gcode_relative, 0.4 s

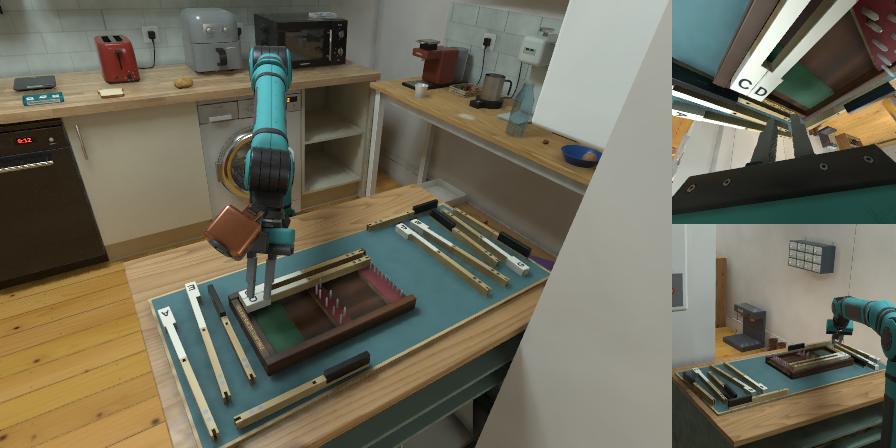R 770 -207 986, 48 -24 -84, 44 90 0, 20. Camera 1342 -302 1520, -77 33 -55, 36 93 4

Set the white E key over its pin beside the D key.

G91 G1 X23.4 Y-67.5 Z-10.8 A-0.4 B-0.7 C21.2 S19.5
